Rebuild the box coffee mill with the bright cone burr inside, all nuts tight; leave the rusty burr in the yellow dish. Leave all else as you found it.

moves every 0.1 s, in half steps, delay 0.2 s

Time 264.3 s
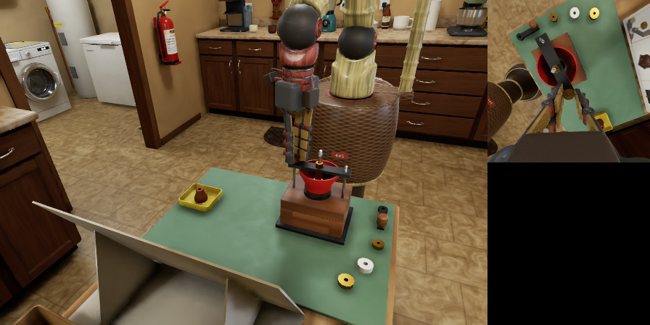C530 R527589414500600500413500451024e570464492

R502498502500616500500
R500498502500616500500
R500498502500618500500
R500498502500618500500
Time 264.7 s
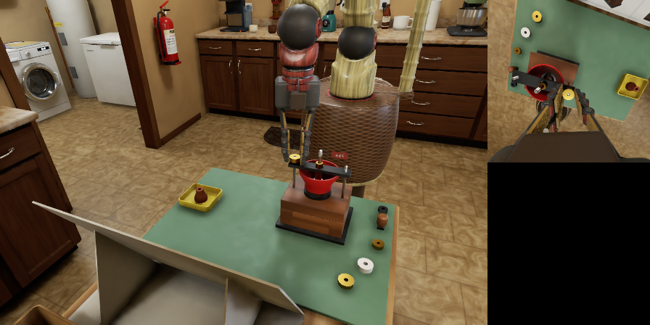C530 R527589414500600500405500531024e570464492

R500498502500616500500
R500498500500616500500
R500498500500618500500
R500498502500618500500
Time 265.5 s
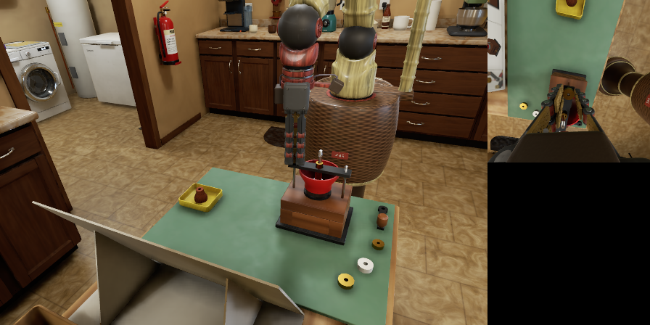C530 R527589414500600500550500587024e570464492

R500498502502618500500
R500498502500614500500
R500498502500602500500
R500498502500584500510
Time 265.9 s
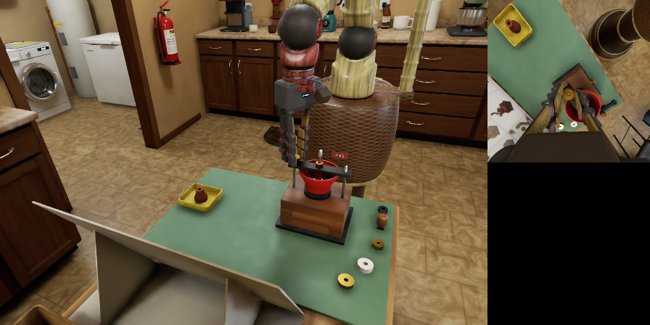C530 R527589414500600500595500531024e570464492

R500498502500560500500
R500498502500538500500
R500498502500518500500
hold
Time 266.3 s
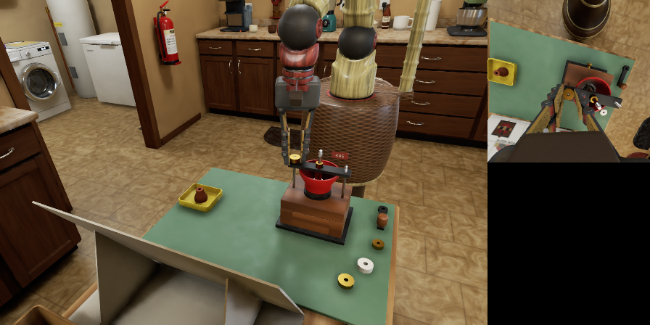C530 R527590414501600500597499476027e570464491

hold
R500496504
hold
hold
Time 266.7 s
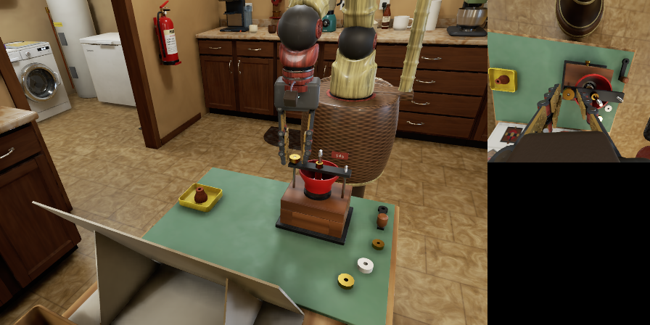C530 R527590414501600500596499473034e570464491

hold
R500496502500454500500
R500496502500408500500
R500496502498386500500
R500498502498384500500
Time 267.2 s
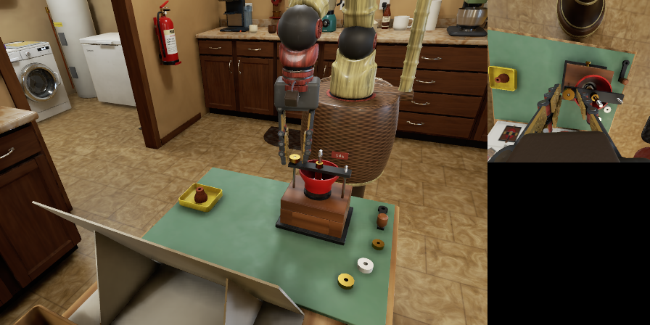C530 R527590414500600500600500494034e570464491

R500498504500384500500
R500498504500384500500
R500496502500382500500
R500496502500382500500
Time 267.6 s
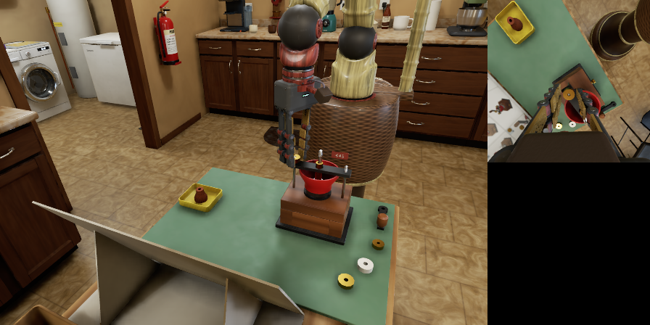C530 R527590414500600500565500576034e570464492

R500496502500384500500
R500498502500384500500
R500498502500384500500
R500496502500384500500
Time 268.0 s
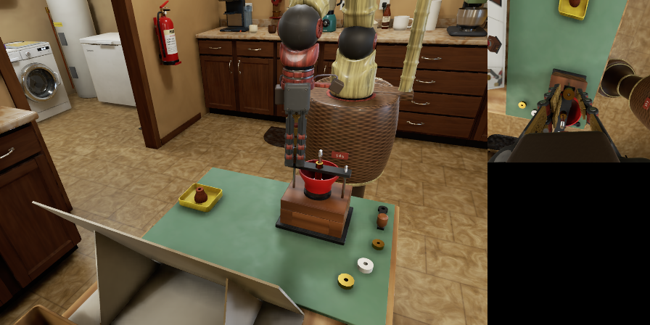C530 R527590414500600500497500600034e570464492

R500496502500382500500
R500496502500382500500
R500498504500384500500
R500498504500384500500
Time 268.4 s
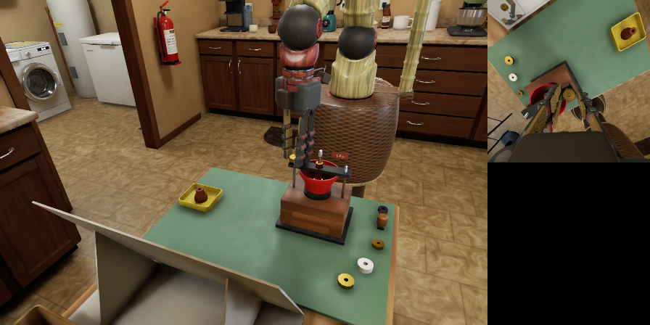C530 R527590414500600500417500556034e570464492

R500496502500384500500
R500496502500384500500
R500496502500384500500
R500498502500382500500
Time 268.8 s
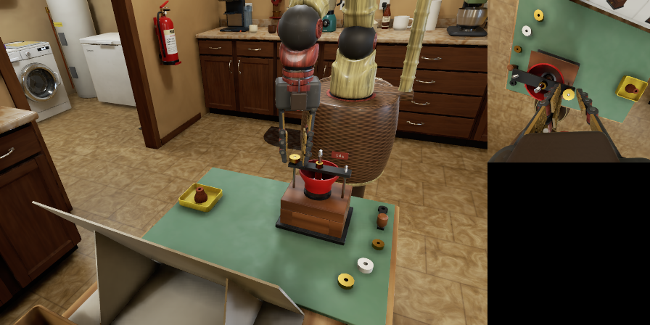C530 R527590414500600500401500487034e570464492

R500498502500382500500
R502498502500384500500
R502496502500384500500
R500496504500384500500
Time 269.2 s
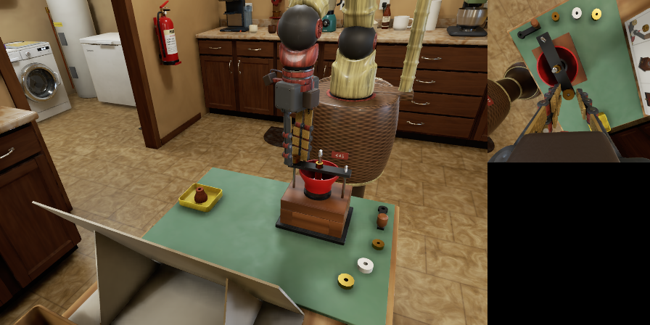C530 R527590414500600500443500418034e570464491

R500496504500384500500
R500496502500386500500
R500496502500398500500
R500498502498416498486
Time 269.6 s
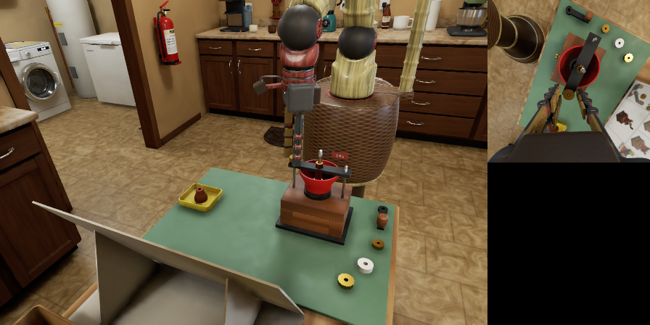C530 R527590414500600500532500405034e570464492

R500498502500440498500
R500496502500462500500
R500496502500482500500
R500496504498494500500
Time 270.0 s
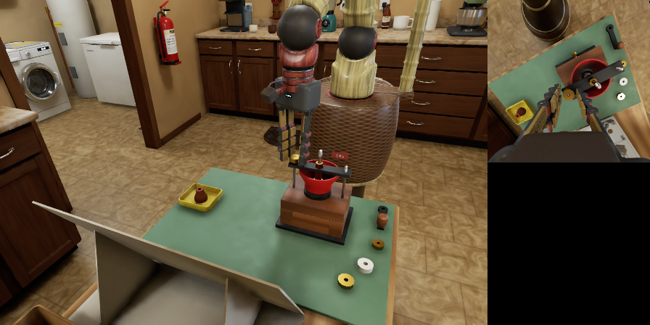C530 R527590414501600500571500430032e570465491

hold
hold
hold
R500496502500500500494
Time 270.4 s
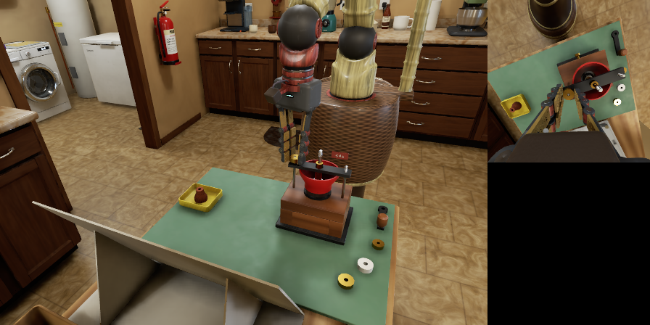C530 R527590414501600500573499432024e570464492

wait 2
R500496502500546500500
R500496502500592500500
R500498502500616500500
R500498502502616500500
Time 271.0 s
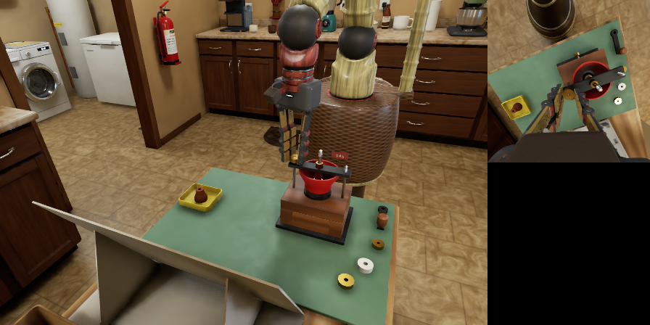C530 R527590414501600500557499418024e570464492

R500498502502618500500
R500498502500618500500
R500498502500618500500
R500498502500616500500
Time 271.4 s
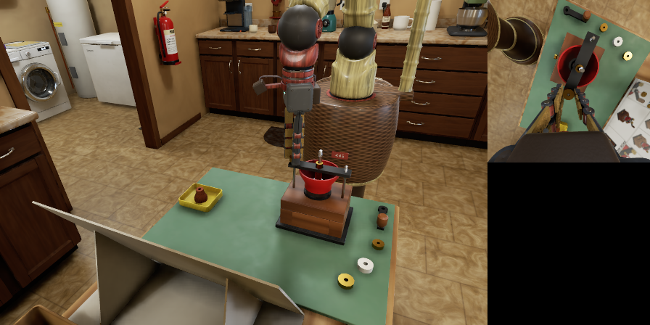C530 R527590414500600500478500403024e570464492

R500498502500616500500
R500498502500616500500
R502498502500618500500
R502498502500618500500
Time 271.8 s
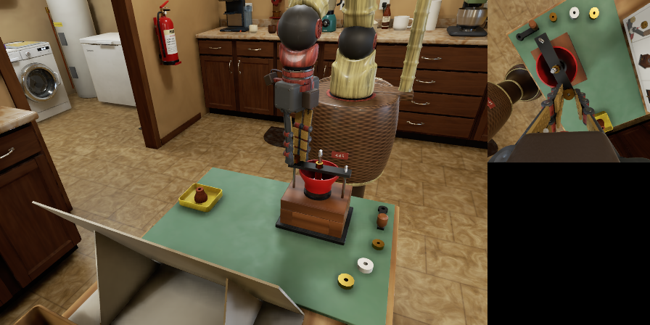C530 R527590414500600500408500460024e570464492

R502498502500618500500
R500498502500616500500
R500498502500616500500
R500498502500616500500
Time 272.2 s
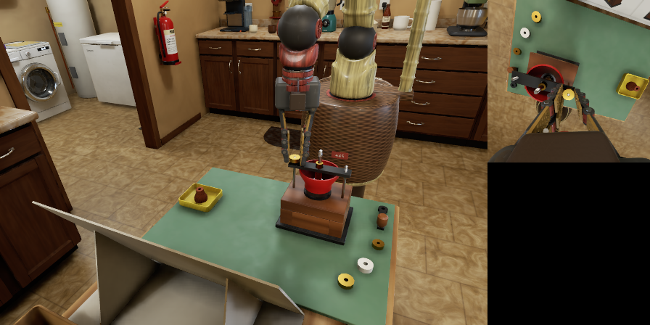C530 R527590414500600500409500542024e570464492

R500498502500618500500
R500498502500618500500
R500498502500618500500
R500498502500616500500
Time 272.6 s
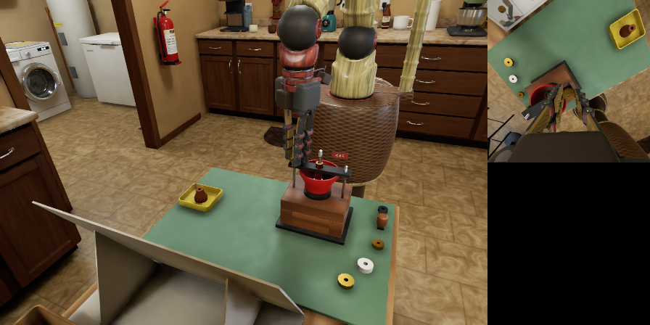C530 R527590414500600500460500592024e570464492

R500498502500616500500
R500498502500616500500
R500498502500618500500
R500498502500618500500
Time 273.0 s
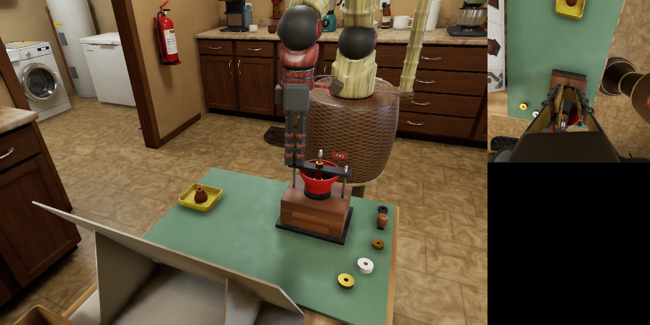C530 R527590414500600500541500591024e570464492

R500498502500618500500
R500498502500614500500
R500498502500602500500
R500498502500584500510
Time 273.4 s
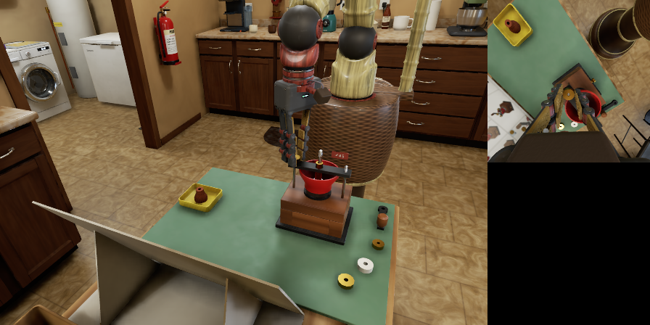C530 R527590414500600500598500521024e570464492

R500498502500560500500
R500498502500538498500
R500498502500518498500
R500498502500506500500
